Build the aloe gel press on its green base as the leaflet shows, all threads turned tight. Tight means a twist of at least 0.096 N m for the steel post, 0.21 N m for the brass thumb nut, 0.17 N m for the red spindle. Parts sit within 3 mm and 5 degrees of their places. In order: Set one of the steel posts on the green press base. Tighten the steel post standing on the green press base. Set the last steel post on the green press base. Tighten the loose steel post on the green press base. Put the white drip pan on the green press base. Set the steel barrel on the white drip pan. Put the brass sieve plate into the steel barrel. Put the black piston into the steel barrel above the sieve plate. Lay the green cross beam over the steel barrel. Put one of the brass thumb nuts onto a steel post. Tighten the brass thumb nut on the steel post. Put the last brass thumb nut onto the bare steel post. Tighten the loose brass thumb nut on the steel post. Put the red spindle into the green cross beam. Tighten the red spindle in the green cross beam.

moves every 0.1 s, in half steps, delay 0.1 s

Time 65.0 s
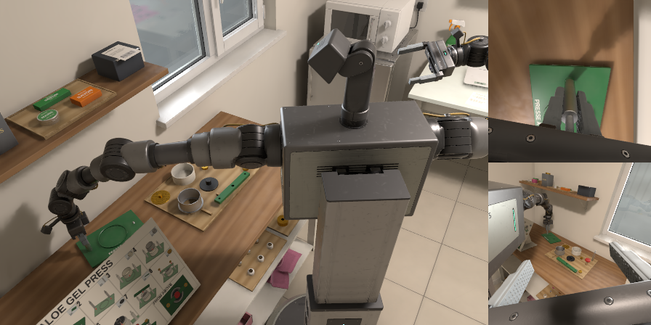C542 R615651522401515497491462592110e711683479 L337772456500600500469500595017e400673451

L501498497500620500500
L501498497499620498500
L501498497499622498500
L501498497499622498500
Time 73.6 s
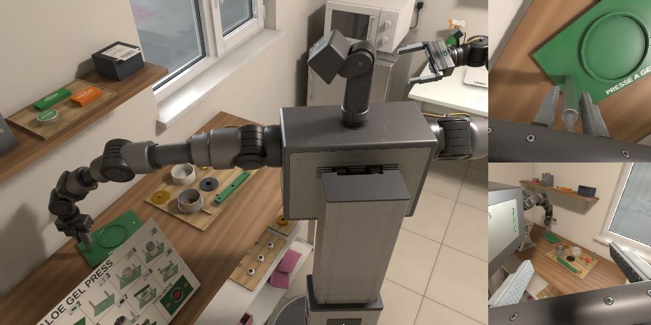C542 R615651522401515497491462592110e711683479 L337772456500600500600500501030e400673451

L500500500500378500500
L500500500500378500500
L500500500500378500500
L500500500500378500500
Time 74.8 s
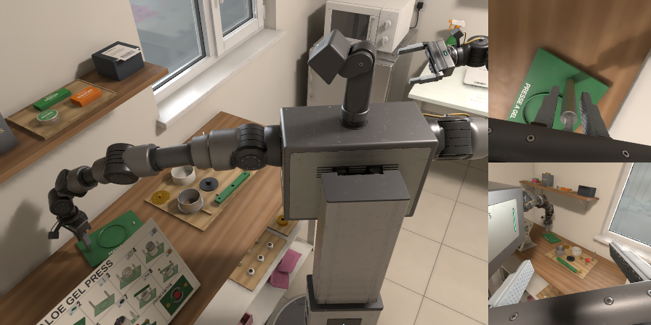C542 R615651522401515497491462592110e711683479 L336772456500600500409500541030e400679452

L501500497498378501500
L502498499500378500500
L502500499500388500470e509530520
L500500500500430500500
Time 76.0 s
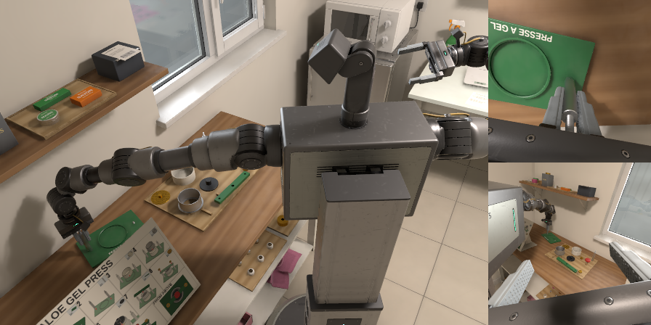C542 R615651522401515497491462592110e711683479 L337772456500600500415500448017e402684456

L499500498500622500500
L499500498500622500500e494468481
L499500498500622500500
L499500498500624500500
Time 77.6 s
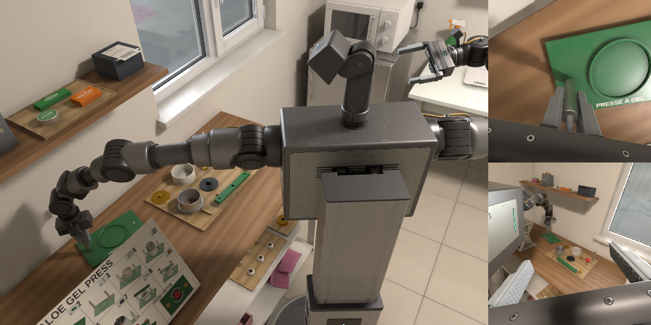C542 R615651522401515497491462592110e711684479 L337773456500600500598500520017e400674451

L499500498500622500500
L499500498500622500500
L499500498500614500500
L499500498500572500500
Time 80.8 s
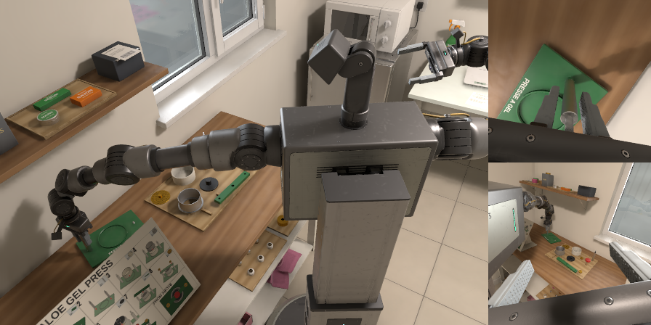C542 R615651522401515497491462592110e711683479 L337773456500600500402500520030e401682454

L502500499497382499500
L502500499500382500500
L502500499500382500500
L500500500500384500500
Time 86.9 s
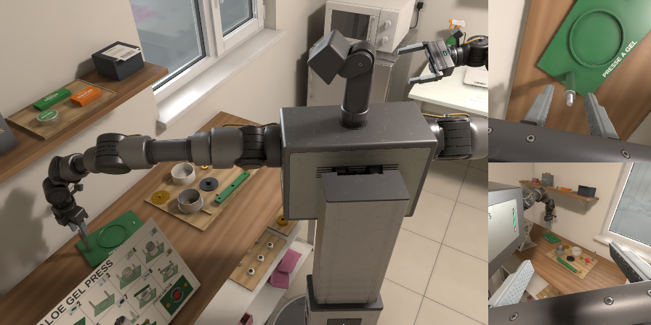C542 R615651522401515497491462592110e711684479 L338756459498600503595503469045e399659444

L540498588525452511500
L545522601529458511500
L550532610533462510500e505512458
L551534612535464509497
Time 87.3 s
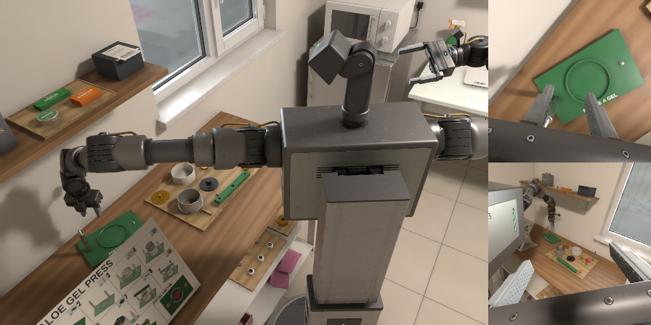C542 R615651522401515497491462592110e711684479 L347757478487597519599512505045e400656433

L550532610534466507497
L553530607534466505500
L555526606532466502500
L559522607531466498500
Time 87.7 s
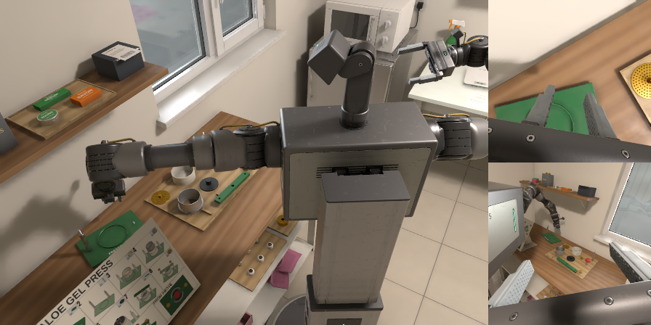C542 R615651522401515497491462592110e711684480 L358763501475589537594512533042e400661435

L561518606525468494500
L565512603522468490500
L568506601516468486500
L571500598513468483500
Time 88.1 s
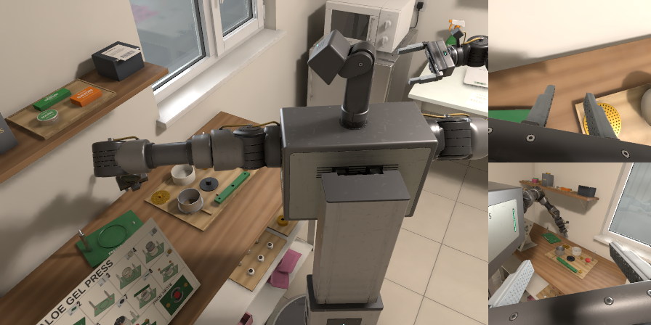C542 R615651522401515497491462592110e711684479 L370767521470584546584501554042e399665444

L571494596508468480500
L574490593503468478500
L577484590498468475500
L578480586494468475500e520508603
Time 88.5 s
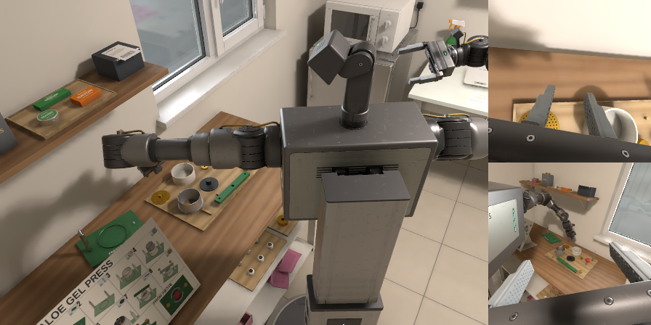C542 R615651522401515497491462592110e711684479 L388765544472586543566485574042e401671465

L580476585488468472500
L579470583485466474500
L583470582482464472500
L583470582483464474500
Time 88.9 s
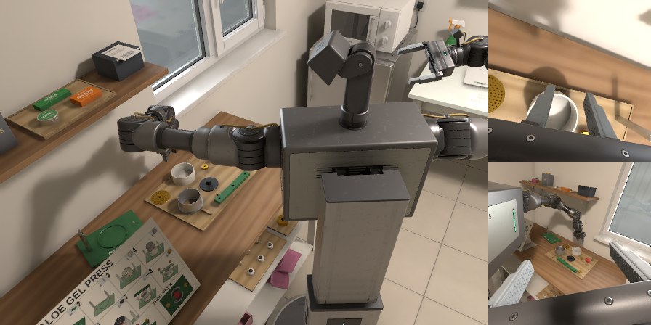C542 R615651522401515497491462592110e711684480 L405760562481594529542481589042e409671489

L583470582482464477500
L581470578480464477500
L583470577478464478500e617476633
L572478568480470484500e630472623
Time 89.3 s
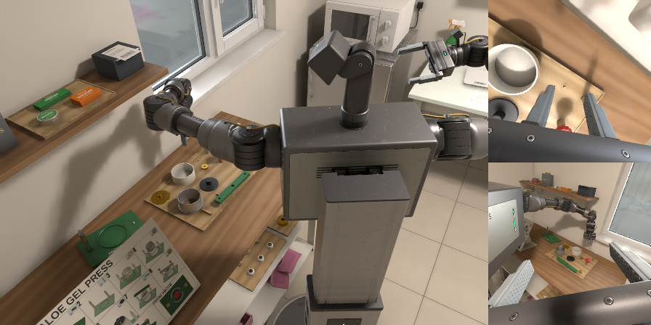C542 R615651522401515497491462592110e711684480 L423754579493599512514489599042e429669516

L558486558483476489500e640486607
L539500541489482493500e625508576
L522510528497490497500
L506518513
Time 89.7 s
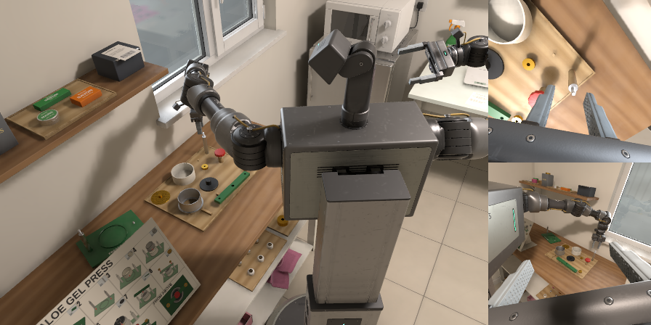C542 R616651522401515497491462592110e711683479 L435752590500600500497500600042e454669533

L499514503500498500500
hold
hold
hold
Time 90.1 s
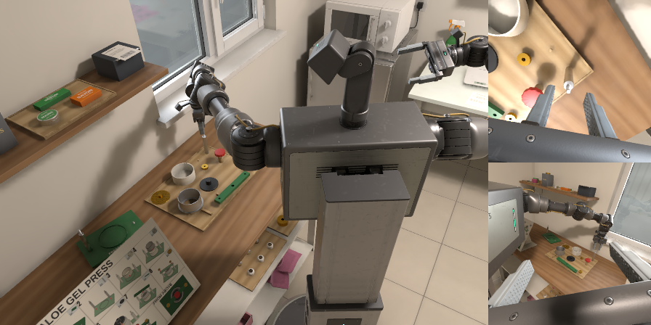C542 R615651522401515497491462592110e711683479 L435754591500600500495500600042e457671534

hold
L499514498
L499532498500502500500
L502550499
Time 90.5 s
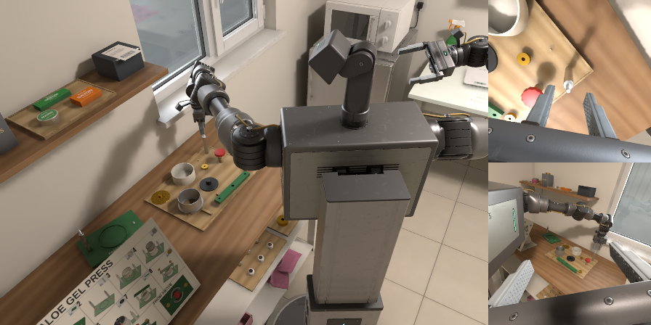C542 R615651522401515497491462592110e711683479 L435755591500600500496500600042e457671534

L503560501
L503564501
L500558500
L498544501
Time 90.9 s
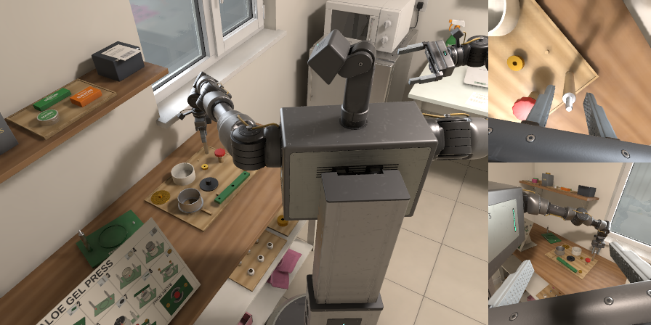C542 R615651522401515497491462592110e711684479 L435767591500600500496500600042e461681535

L498530501
L500516500
hold
hold
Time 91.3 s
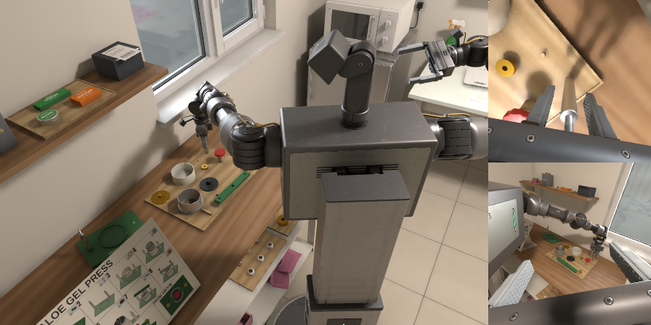C542 R615651522401515497491462592110e711683479 L435774591500600500497500600042e463687534

L500498500500500500460
L500500500500500500460
L500500500500500500460
L500500500500500500470
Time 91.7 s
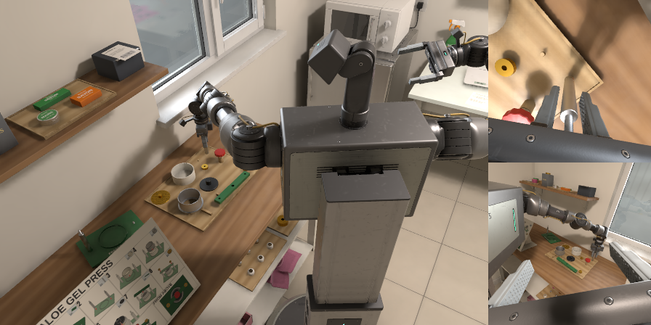C542 R615651522401515497491462592110e711684479 L435774591500600500496500600018e463687534

hold
hold
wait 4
L500478500
L500454500
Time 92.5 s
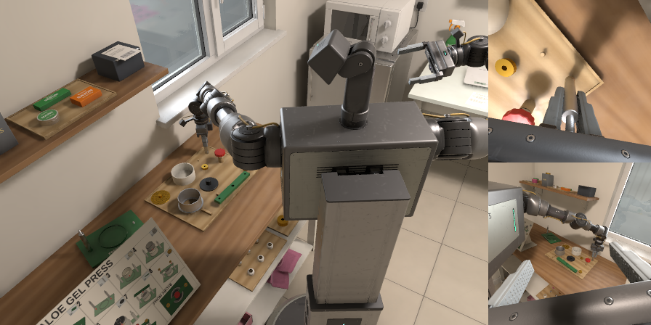C542 R615651522401515497491462592110e711684479 L435774591500600500496500600017e463687534

L498424501
L499402498
L498398494500498500500e450416490
L493414492499492498500e449424481
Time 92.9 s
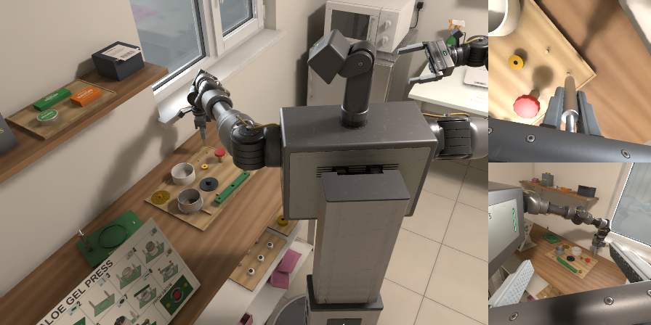C542 R615651522401515497491462592110e711684479 L435760591500600500496500600017e458675535

Re501500502 L476448479503478497500e427446466
L458484464506462498500e406472447
L436508448509442497500e389496424
L420524432511428494500e384514408
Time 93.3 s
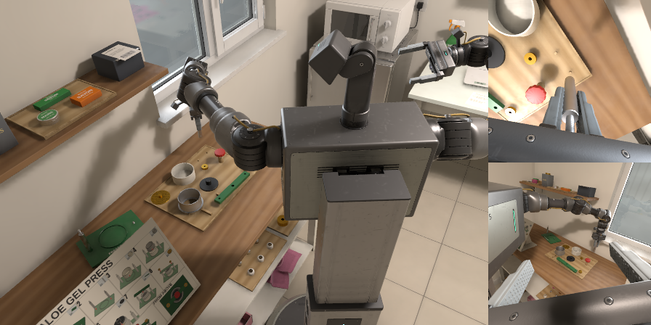C542 R616651522401515497491462592110e711683480 L431748587500600502481498598017e443663527

L416526421509418490500e392522399
L422524414507414489500e408524398
L430520406503412490500e420514401
L436518397499410492500
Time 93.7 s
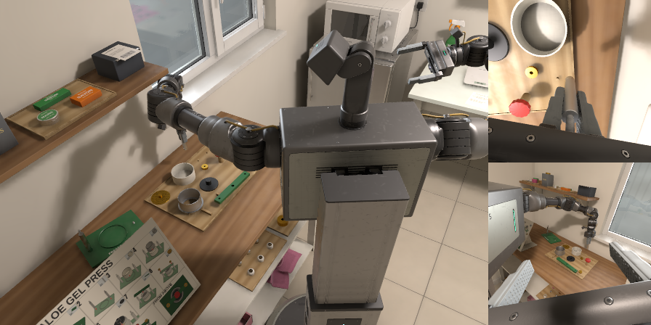C542 R615650522401515497491462592110e711684480 L413754571502599510430495571017e420667507

L444514390495410491500
L447512389493412492500
L447512387494410494500
L449510386494410494500
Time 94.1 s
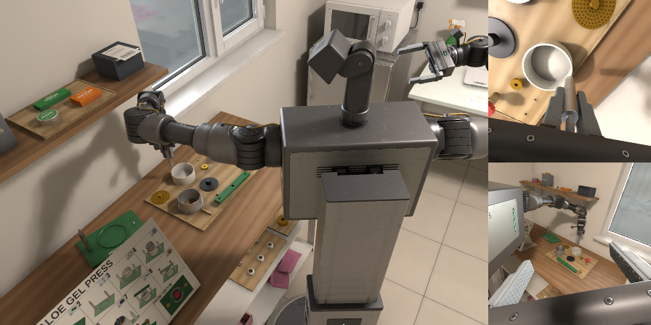C542 R615651522401515497491462592110e711683479 L400757549502600509401501513017e407669486

L449510386494410494500
L449512388494410494500
L449512388494410496500
L449510388495410498500
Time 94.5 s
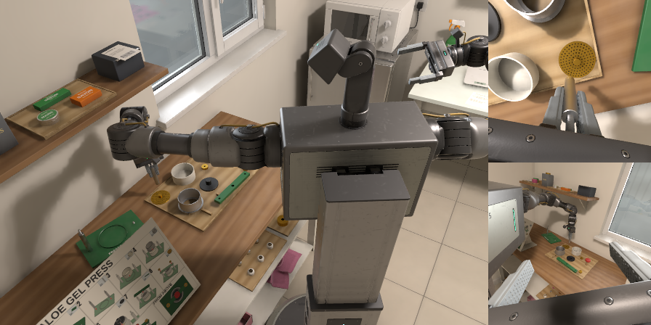C542 R615651522401515497491462592110e711683479 L389760524501600505415504448017e401669466

L449510388493410498500
L449512388493412498500
L454518402496424499500
L461522416496440501500
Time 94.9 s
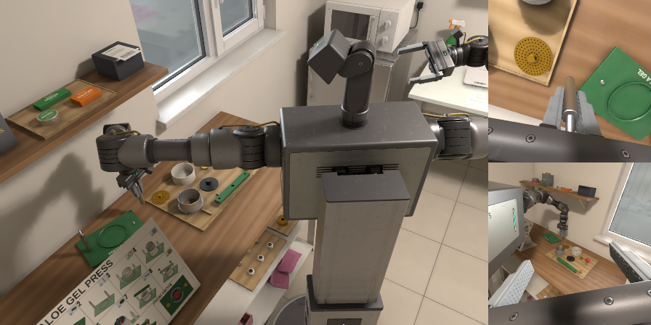C542 R615651522401515497491462592110e711683479 L376764498501600501472501404017e399664448

L472524442498464501500
L482524466500484500500
L493514485
hold
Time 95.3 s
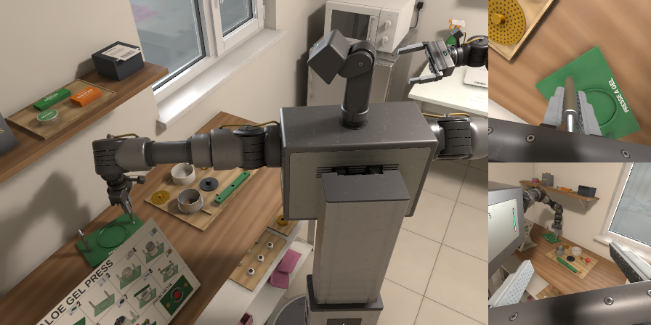C542 R615651522401515497491462592110e711683479 L371768487501600500495500400017e399664445

hold
hold
L500498500
L500502500
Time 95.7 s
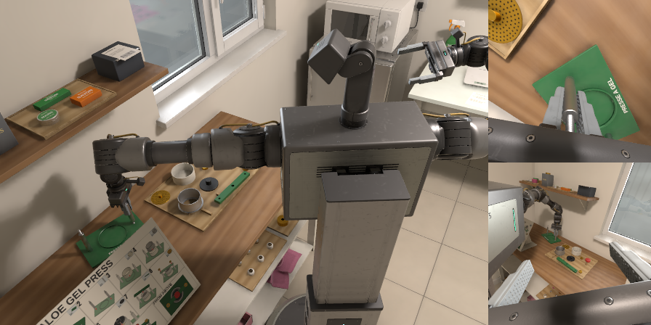C542 R615651522401515497491462592110e711683479 L370769487501600500495500400017e399664445

L500510500
L500514500
L502514499
L503508501501526502500
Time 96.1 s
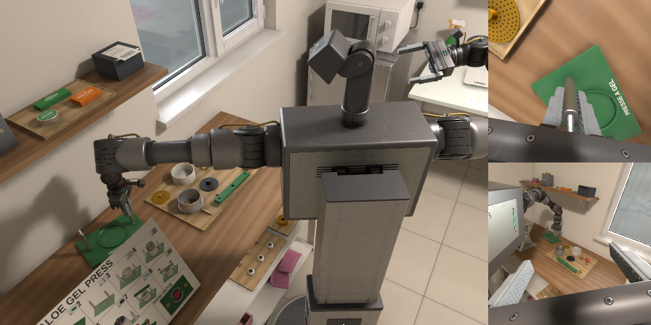C542 R615651522401515497491462592110e711683479 L370771487501600500495500400017e399664446

L500502500501574502500
L500502500500608500500e501506502
L502502499500620500500
L502502499500620500500
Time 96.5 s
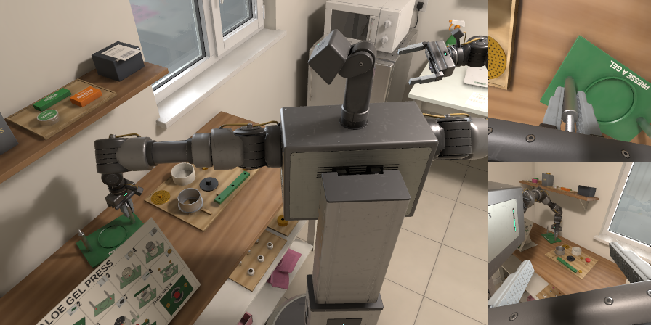C542 R615651522401515497491462592110e711684479 L371772487500600500442500418017e399665447

L502502499500622500500
L501502497500622500500
L501502497500622500500
L501502497500620500500
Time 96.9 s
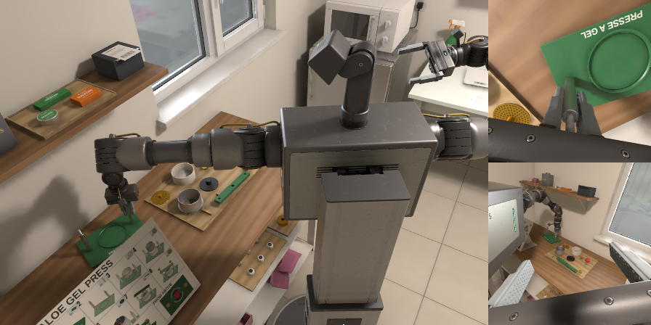C542 R615651522401515497491462592110e711684479 L371772487500600500400500506017e399665447

L501502496500620500500
L501502496500620500500
L499502496500622500500
L499502496500622500500
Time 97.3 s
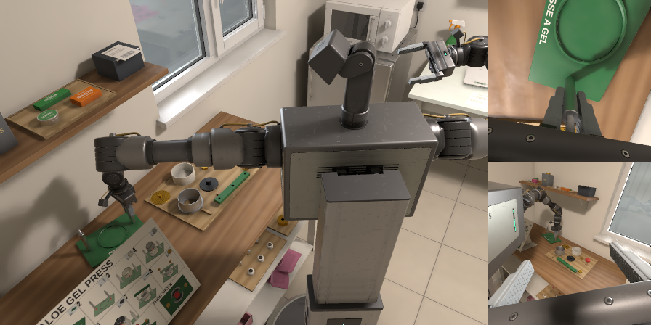C542 R615651522401515497491462592110e711684479 L371772487500600500433500574017e399664447

L499502496500620500500
L497502497500622500500e499504498
L497502497500620500500
L497502497500620500500
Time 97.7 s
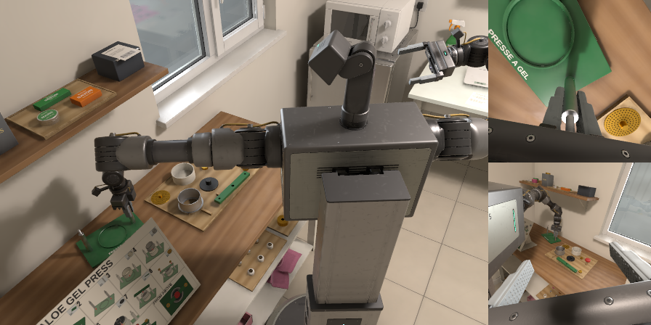C542 R616651522401515497491462592110e711684480 L371772487500600500526500597017e399664447

L497502497500622500500
L495502498500622500500
L496502499500622500500
L496502499500620500500
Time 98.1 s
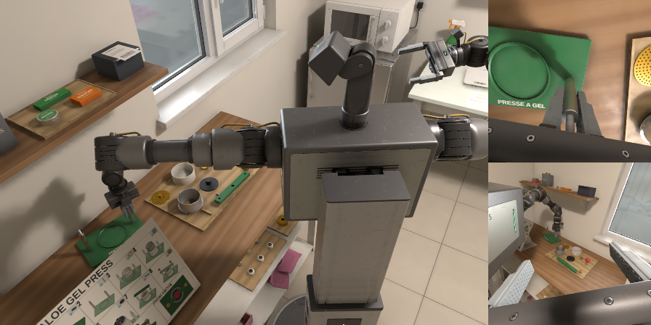C542 R616651522401515497491462592110e711684480 L371772487500600500592500540017e399663447

L496502499500620500500
L496502499500622500500
L496504501500620500500
Re498500501 L498504501500620500500e500508500
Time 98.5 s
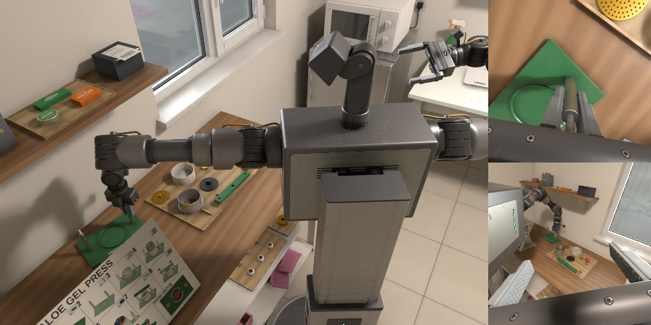C542 R616651522401515497491462592110e711684480 L371772487500600500589500454017e399663448

L498504501500622500500
L498502501500596500500
L498502501500548500500
hold
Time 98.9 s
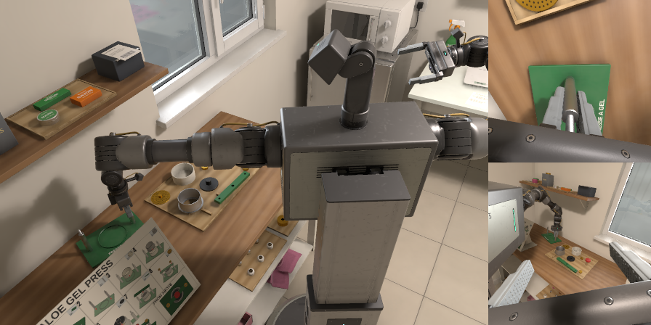C542 R615651522401515497491462592110e710684480 L370772487500600500543500409017e399664448

hold
hold
L500504500500500500513
hold
hold
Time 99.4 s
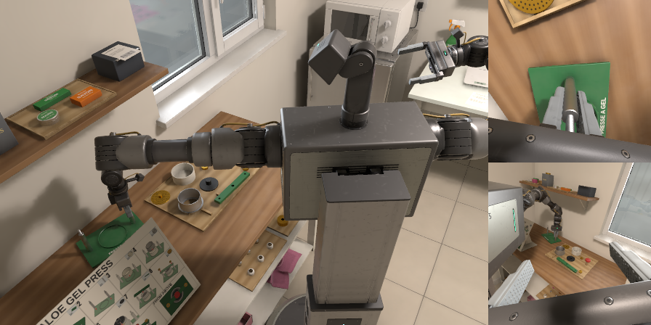C542 R615651522401515497491462592110e710684480 L371772487500600500542500409024e399664448

hold
hold
hold
L500498500500472500500
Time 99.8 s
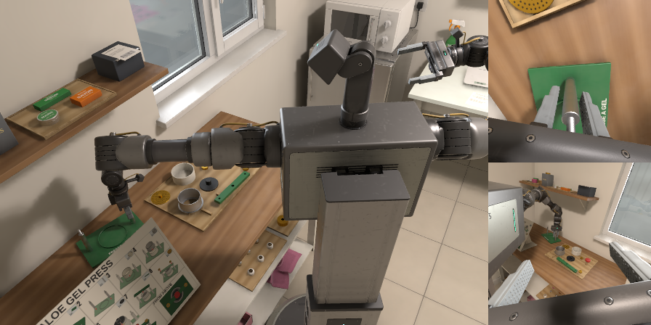C542 R615651522401515497491462592110e710684480 L370773487500600500542500409030e399664448

L500498500500424500500
L500500500500390500500
L499500498498382501500
L500500500500380500500
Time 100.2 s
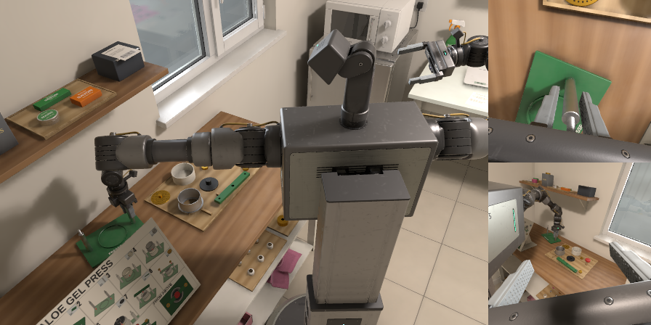C542 R615651522401515497491462592110e710684480 L370773487500600500585500447030e399664448

L500498500501378502500
L502498499500378500500
L502500499500378500500
L500500500500378500500
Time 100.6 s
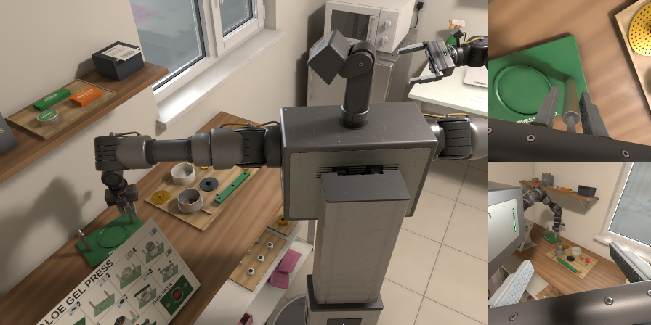C542 R615651522401515497491462592110e710684480 L371773487500600500594500534030e399664448

L500500500500378500500
L500498500500378500500
L500498500500378500500
L500500500500378500500
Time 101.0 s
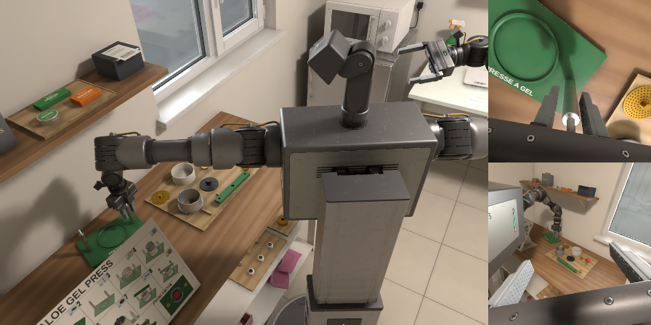C542 R615651522401515497491462592110e710684480 L370772487500600500521500598030e399664447

L500500500500380500500e499506498
Re503494497 L500500500500378500500
L500498500500380500500
L502498499500378500500
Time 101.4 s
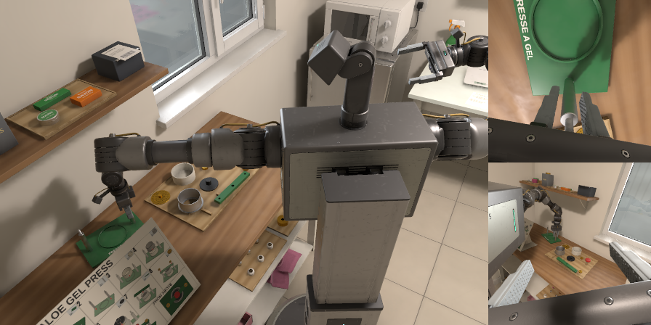C542 R615651522401515497491462592110e711684480 L370772487500600500446500584030e399664447

L502500499500378500500
L500500500500380500500
L500500500499380498500
Re500498500 L500500500499378498500e501508497
